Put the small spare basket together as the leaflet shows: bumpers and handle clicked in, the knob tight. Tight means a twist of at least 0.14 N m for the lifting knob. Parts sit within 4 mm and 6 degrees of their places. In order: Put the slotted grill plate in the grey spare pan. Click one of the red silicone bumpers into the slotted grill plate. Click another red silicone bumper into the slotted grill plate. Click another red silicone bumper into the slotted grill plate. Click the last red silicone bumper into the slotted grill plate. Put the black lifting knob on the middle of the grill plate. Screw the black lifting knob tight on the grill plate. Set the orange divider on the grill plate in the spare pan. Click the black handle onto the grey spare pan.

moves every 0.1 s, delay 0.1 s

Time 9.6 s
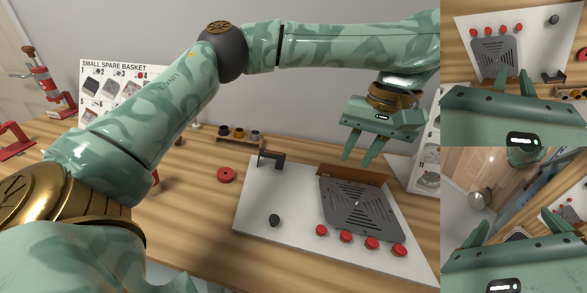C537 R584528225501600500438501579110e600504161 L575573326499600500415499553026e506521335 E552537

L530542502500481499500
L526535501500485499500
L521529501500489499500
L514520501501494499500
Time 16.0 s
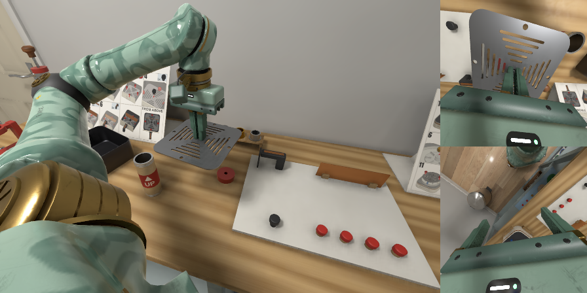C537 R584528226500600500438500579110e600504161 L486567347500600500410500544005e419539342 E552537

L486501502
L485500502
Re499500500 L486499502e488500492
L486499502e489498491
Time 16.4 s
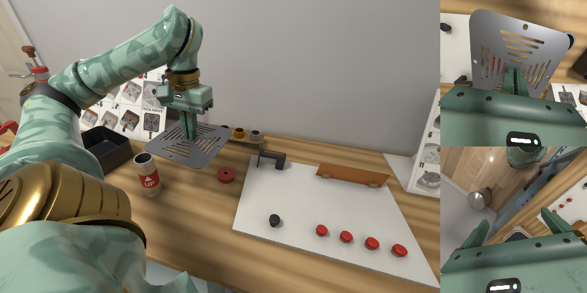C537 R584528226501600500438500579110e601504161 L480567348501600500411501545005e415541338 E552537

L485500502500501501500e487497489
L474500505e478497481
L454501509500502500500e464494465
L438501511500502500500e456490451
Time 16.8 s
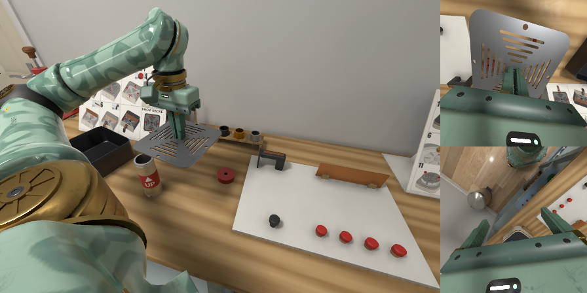C537 R584529226500600500438500579110e601504161 L468568350500600499412500547005e404540330 E552537

L433501512501502500500e460487446
L434501512501503500500e468487448
L433502513501503500500e475488451
L434503513501503500500e482495460
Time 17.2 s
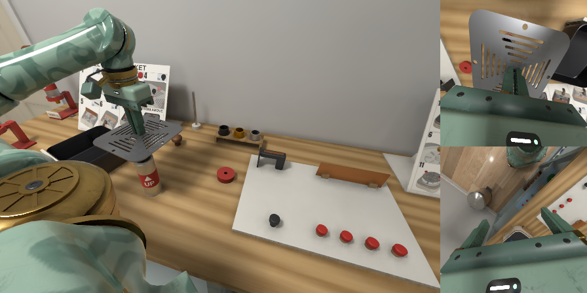C537 R584528225501600500438500579110e601504161 L440569356500600500414500550005e390534308 E552537

L434506512e487501467
L438512511500502501500e491511477
L446518510e494520486
L459523508500501501500
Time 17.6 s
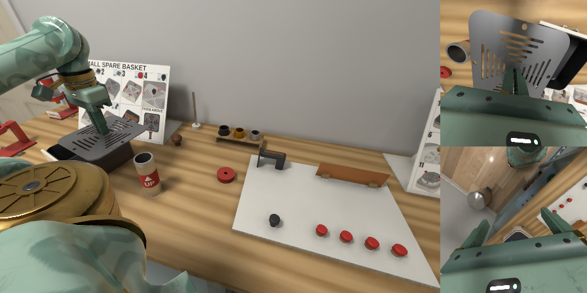C537 R584528225501600500438500579110e601504161 L414573360500600500415500553005e386538297 E552537

L473527505
L486525503
L495519502
L499510501
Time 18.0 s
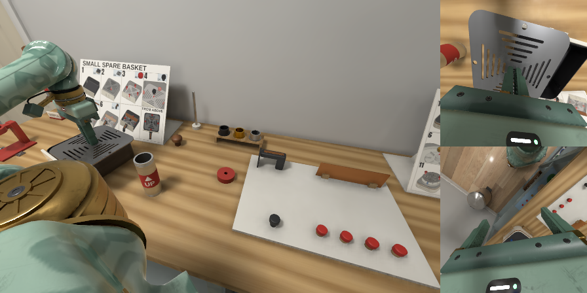C537 R584528226501600500438500579110e601504161 L406584362500600500415500553005e385546296 E552537

L501504500
hold
hold
hold
hold
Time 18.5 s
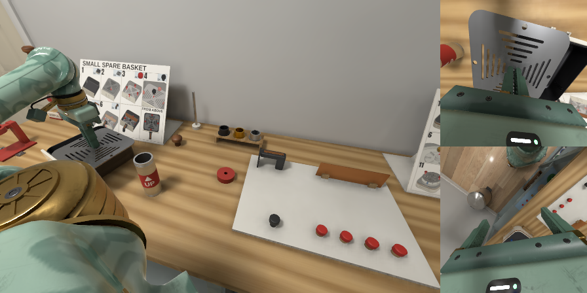C537 R584528226501600500438501579110e601504161 L406585362500600500415500553005e385547296 E552537

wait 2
L494499505500501500500e501507502
L487499511
L480500518500501500500
L474500523501501500500
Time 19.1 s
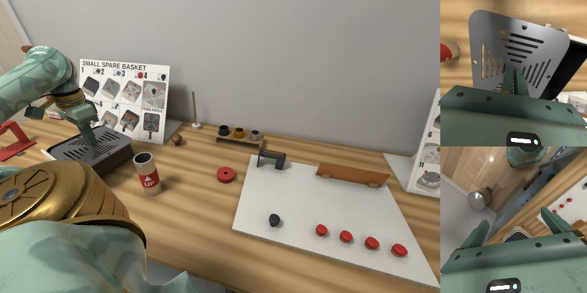C537 R584528225501600500438500579110e601504161 L402585366500600499416500554005e386548299 E552537

L473500523501501500500e507508518
L475501522501501501500
L481506517501501501500
L487511511
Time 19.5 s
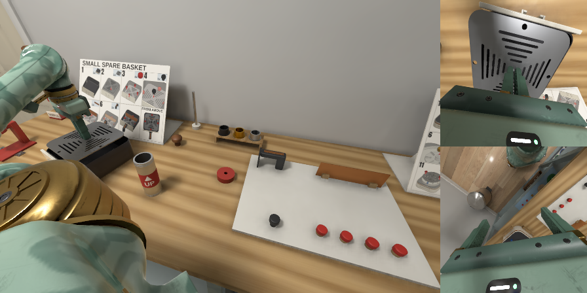C537 R584528225501600500438500579110e601504161 L392586375500600500417500556005e389551306 E552537

L493515506
L498515502500501500500
L500513500
L500510499
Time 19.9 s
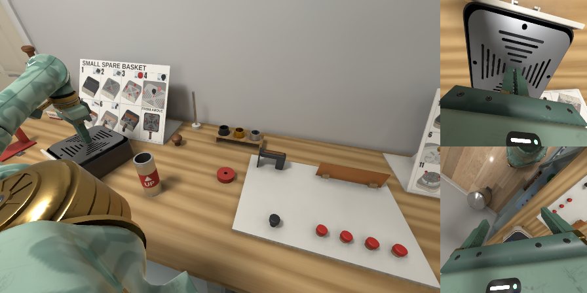C537 R584528225501600500438500579110e601504161 L390593377500600500417500556005e390555307 E552537

hold
hold
L500499500
hold
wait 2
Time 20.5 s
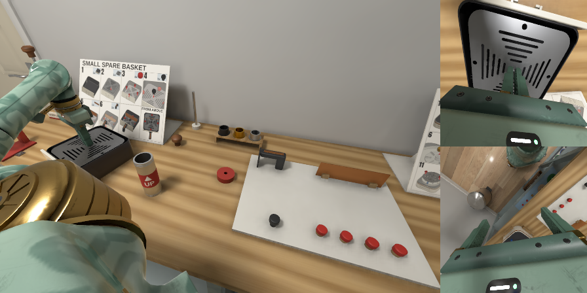C537 R584528225501600500438501579110e601504161 L390594377500600500417500556005e390555307 E552537

L500503499e501505499
L501508499500499500500e502510499
L501515500
L500521500
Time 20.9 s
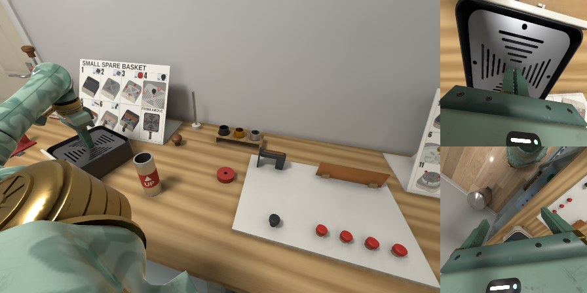C537 R584528226501600500438501579110e601504161 L390599377500600500417500556005e391559307 E552537

L499522499
L499519499
L500513500
L500507500
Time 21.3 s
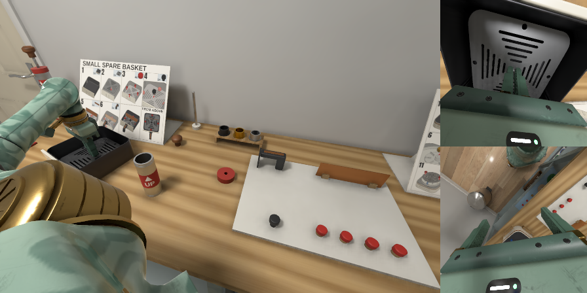C537 R584529226501600500438500579110e601504161 L390607377500600500417500556005e392563306 E552537

L500502500
L500500499
hold
hold
hold
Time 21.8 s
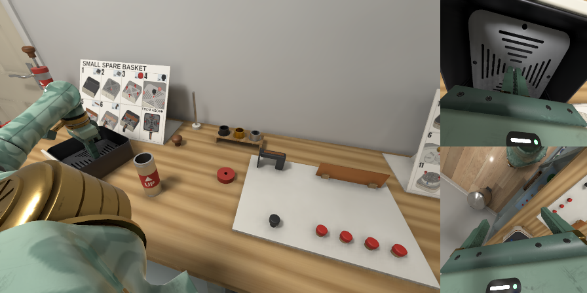C537 R584529226501600500438500579110e601504161 L390608377500600500417500556005e392563306 E552537

L500500500500500500533
hold
hold
L500499499
hold
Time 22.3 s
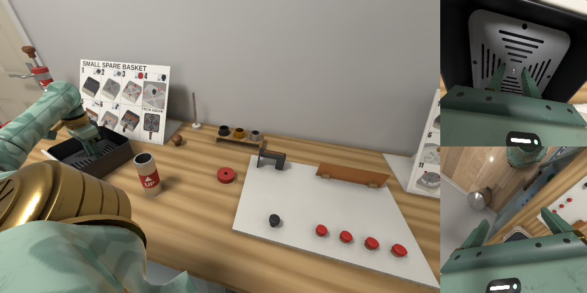C537 R584529226501600500438500579110e601504161 L390608377500600500417500556038e392563306 E552537

hold
hold
L500494500e500499501
L500486500e499495500
L500475500e498489502
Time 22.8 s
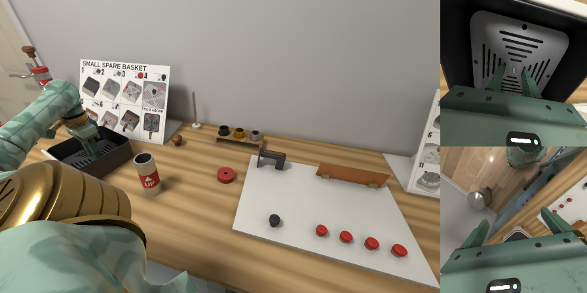C537 R584528226501600500438501579110e601504161 L390605377500600500417500556038e391562306 E552537

L501467499e497483503
L503459499e496477503
L506453497500501500500e497471503
L515454494500503500500e496471499
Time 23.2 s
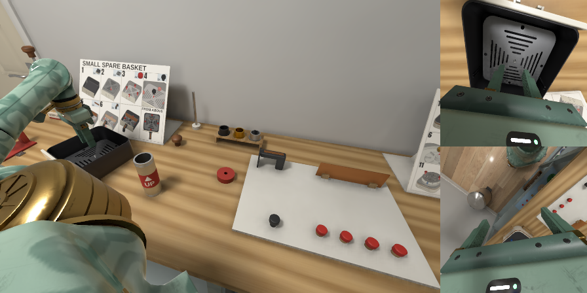C537 R584529226501600500438501579110e601504161 L391589377500600500417500556038e390553307 E552537

L526460489500505500500e495468495
L539468484500509500500e495468491
L550475479499512500500e496474490
L558484475499513499500e499482496
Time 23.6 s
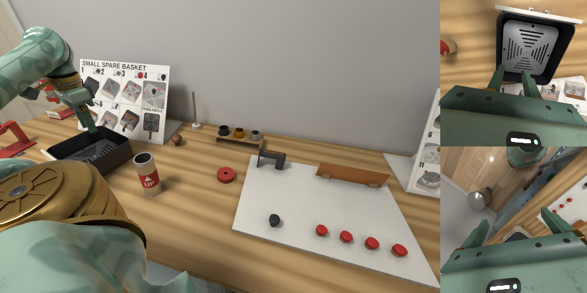C537 R584528225501600500438501579110e601504162 L406574370499600501424499566038e388541304 E552537

L562490474499514499500e500488499
L564497473499515499500e503492506
L564501474499515499500e505495512
L562504474499515499500e508498518
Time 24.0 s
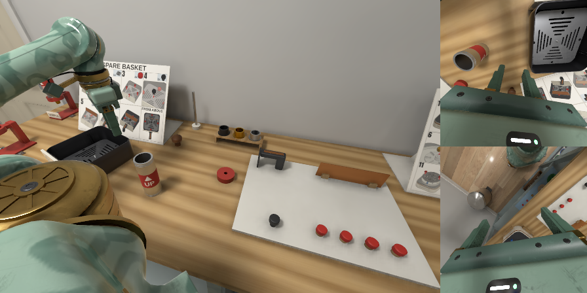C537 R584528226501600500438501579110e601504162 L432572360499600500440499580038e389537306 E552537

L560506476500514499500e511499523
L557507480500513499500e516499529
L553508487499512499500e520502534
L558510492499513499500e528506543
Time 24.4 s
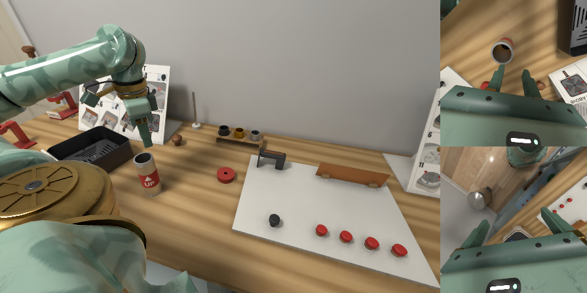C537 R584528225501600500438501579110e601504162 L456575352499600501456499590038e395536318 E552537

L564511493499514499500
L566512490500514499500
L566513484500515499500
L564513478500515499500
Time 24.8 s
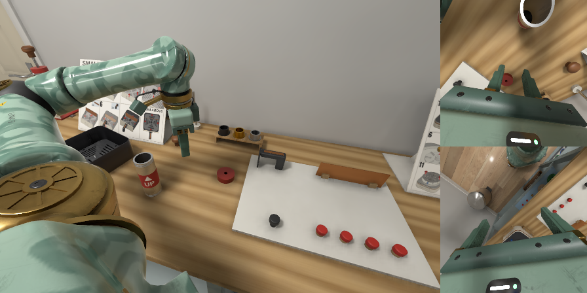C537 R584528226501600500438501579110e601504161 L482580347499600500475500597038e413540337 E552537

L562513473500515499500
L558513467500515499500e561511529
L554513463500514500500
L547511462500513499500
